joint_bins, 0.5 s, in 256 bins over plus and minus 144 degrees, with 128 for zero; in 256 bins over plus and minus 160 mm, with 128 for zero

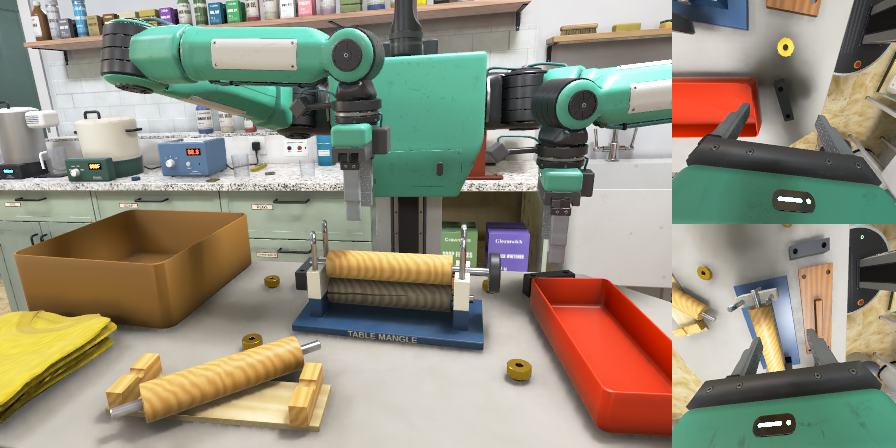R joints 108 28 -97 112 -74 86 -1, 482 -57 165, -2 -1 -100, -99 11 1, 66. L joints 98 59 -97 133 -87 87 155, 420 234 86, -1 0 -100, -99 15 1, 97. Torso joints 608. Base. Camera 1138 32 334, -94 -18 -29, -17 98 -5

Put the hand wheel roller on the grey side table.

125 121 127 119 126 127 126 152 128 128 128 128 128 128 130 226 128 128 128 128
